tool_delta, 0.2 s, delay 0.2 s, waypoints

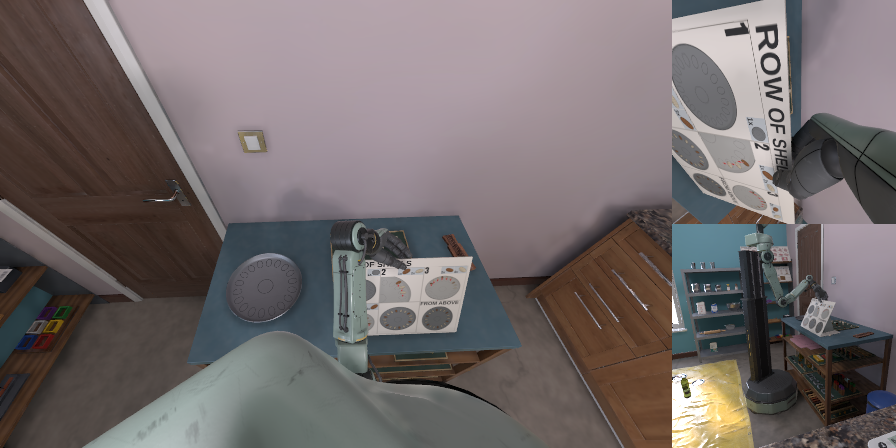R 196 661 404, 79 56 -24, -4 44 90, 0, tips 20 47 148, 27 64 151, 5 65 149, -16 60 146. Base. Camera 1739, 0 76 65, 100 0 0

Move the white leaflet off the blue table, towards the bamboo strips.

R465478472499500500500t504536481i498474488m501488495r500498500 B500500500
